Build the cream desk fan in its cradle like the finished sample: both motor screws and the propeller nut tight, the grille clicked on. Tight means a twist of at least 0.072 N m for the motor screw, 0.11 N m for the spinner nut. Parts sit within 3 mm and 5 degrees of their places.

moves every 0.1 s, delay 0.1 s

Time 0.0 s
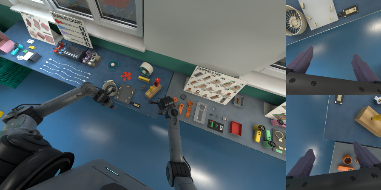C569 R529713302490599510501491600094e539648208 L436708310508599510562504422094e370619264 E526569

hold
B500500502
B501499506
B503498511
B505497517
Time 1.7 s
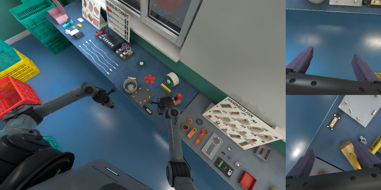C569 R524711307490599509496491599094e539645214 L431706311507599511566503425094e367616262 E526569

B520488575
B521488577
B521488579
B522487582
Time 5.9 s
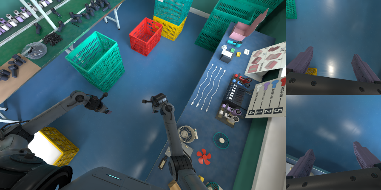C569 R519712306489599508487491599094e543647215 L426707301506599511573504432094e367617246 E511569

E349500
E338500
E332500
E333500
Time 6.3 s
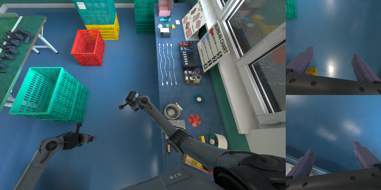C569 R475711304486599501434491575094e546646241 L401706248499599513599504484094e383616169 E473569

E341500
E354500
E374500
E398500
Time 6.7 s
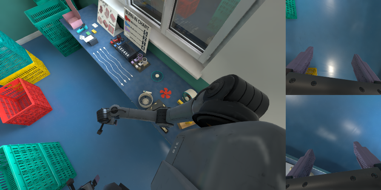C569 R438712272490599491401491511094e532647272 L420707180490599509584504554094e459618110 E433569

E426500
E456500
hold
hold
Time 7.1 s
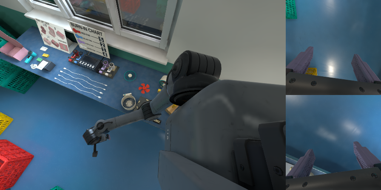C569 R429713243494599488405491469094e514648283 L450708152488599504554504584094e515619104 E415569

hold
hold
hold
hold
R501499506499492499460
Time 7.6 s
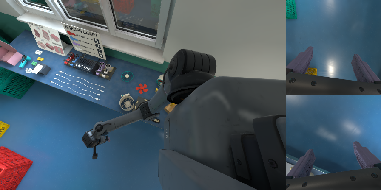C569 R428713240495599487407491465094e512648283 L454708150488599503550504586094e521619105 E414569

R503498514499484499460
R506499524498475498460
R508500533498467497460
R509501540498464496463
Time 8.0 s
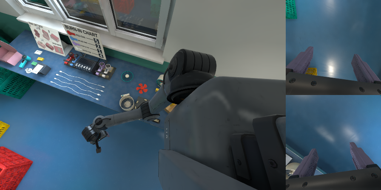C569 R431713250503599484425491434062e512648282 L454708150488599503550504586094e521619105 E414569

R509501544499463496500
R509502546500463496500
R510503548500462495500
R510504550501462495500
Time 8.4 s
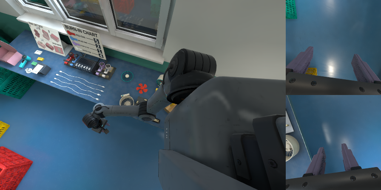C569 R435713270517598488473493404040e507646283 L454708150487599503550504586094e521619105 E414569

R509505551502462495500
R509505552502463495500e491498521
R508505552502463496500e498501524
R508506552503462497500e504503529
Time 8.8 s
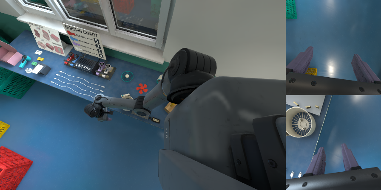C569 R439716292525597503529495404040e504646292 L454708150487599503550504586094e521619105 E414569

R508506551504462497500e508503533
R507506550504463497500e509501537
R506507549504463498500e511499542
R505508548504463499500e513496548
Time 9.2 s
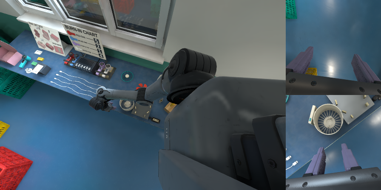C569 R442719315521595523577498436040e507646309 L454708150487599503550504586094e521619105 E414569

R504508544504463499500e514492552
R502507537503467499500
R502506529503472500500
R502505520502479500500
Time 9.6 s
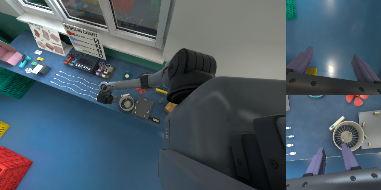C569 R443722331507593536598500481040e512641331 L454708150487599503550503586094e521619105 E414569

R502504511501486500500
R500501504500493501500
hold
R500500500
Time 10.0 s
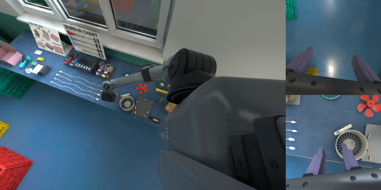C569 R444723335502593538600500494040e514638337 L454708150488599503550503586094e521619105 E414569

hold
hold
R500504500e499505499 L500504500e500504500
R500512500e499512499 L500512500e500512500
R500519500e500519499 L500520500e500519500
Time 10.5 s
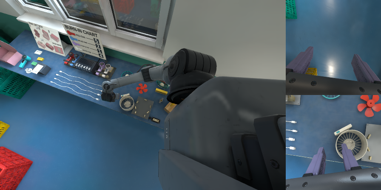C569 R444724334502593537600500494040e514640337 L454710150487599503550504586094e521621105 E414569

R500524500e499521500 L500525500e500522501
R500527500e498521500 L500526500e501523501
R499524500e499521500 L500523500e501522501
R500521500e500521499 L500521500e500521500
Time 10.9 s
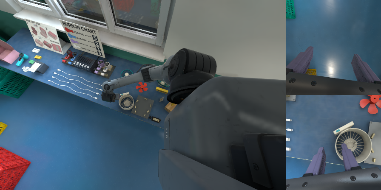C569 R440726333502593538600500494040e509640336 L450711149488599503550503586094e518621104 E414569

R500519500e500521500 L500520500e500520500
R500520500e500521500 L500519500e500520500
R500516501e501521499 L500516500e500519499
R500509500e501516498 L500509500e500512498
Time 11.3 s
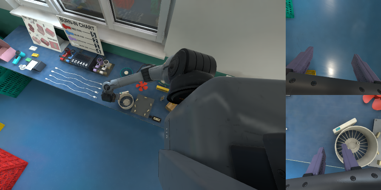C569 R442724332502593538600500495040e512639336 L454710148487599503550504587094e521620104 E414569

hold
hold
hold
hold
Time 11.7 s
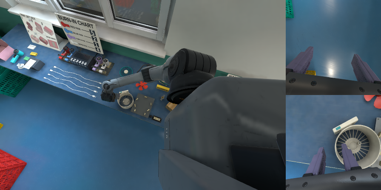C568 R439720335502593537600500494040e509635338 L450706151487599503550504586094e517616106 E414569

R500502500
R500509500
R501519500
R502531500500500499500
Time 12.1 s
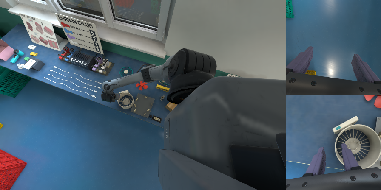C568 R439723335502593537600500494040e508635339 L450706151487599503550504586094e517616106 E414569

R503538500
R501536500 L500500499
R501530500
R500522499
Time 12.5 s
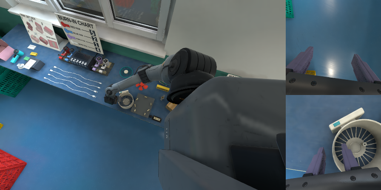C568 R440739336503593538600499494040e502635335 L450706151488599503550504586094e517616106 E414569

R500515500
R500508500
hold
hold
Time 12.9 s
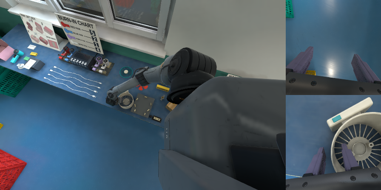C568 R440744336503593538600499494040e501635333 L450706151487599503550504586094e517616106 E414569

R500500500
R500500500500501500460
hold
hold
hold
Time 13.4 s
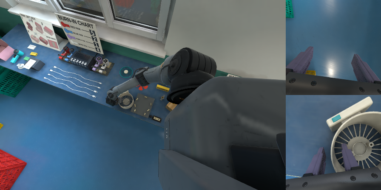C568 R440744336503593538600499493040e501635333 L450706151487599503550504586094e517616106 E414569

hold
hold
hold
hold
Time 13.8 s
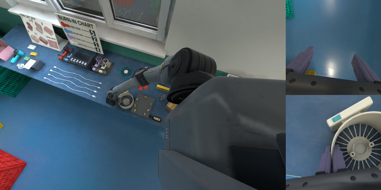C568 R440744336503593538600499493008e501635333 L450706151487599503550504586094e517616106 E414569

R500498500
R500490499
R500480499500498501500
R501472495500490500500
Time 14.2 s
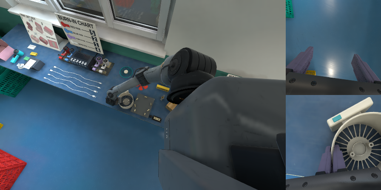C568 R440741335503593537600500494007e503635336 L450706151488599503550504586094e517616106 E414569

R502468489500481500500
R506466483500473501500
R511464480500468501500
R517465479500467501500
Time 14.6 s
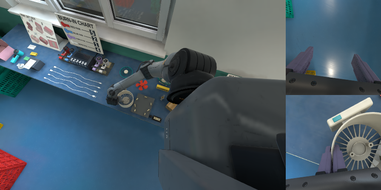C568 R442727329489593536596502526007e511629349 L450706151488599503550503586094e517616106 E414569

R522469478499466501500
R528476479499466500500
R534481480499466500500
R538489480499466501500
